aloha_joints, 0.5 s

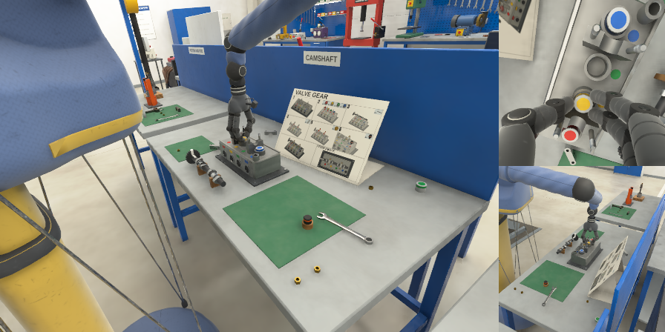R joints 87 21 -112 106 -68 -9 -4, 654 -8 122, 0 1 -100, -100 4 0, 22, tips 0 -23 177, 15 21 178, -15 21 178. Torso joints 884. Camera -130 -714 539, 66 58 -47, 62 -78 -10
[1.520, 0.360, -1.962, 1.842, -1.181, -0.158, -0.070, 0.14, 0.000, -0.023, 0.177, 0.015, 0.021, 0.178, -0.015, 0.021, 0.178, 0.884]

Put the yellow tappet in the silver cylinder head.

[1.524, 0.359, -1.960, 1.846, -1.186, -0.156, -0.065, 0.17, 0.000, -0.023, 0.176, 0.015, 0.024, 0.177, -0.015, 0.024, 0.178, 0.884]
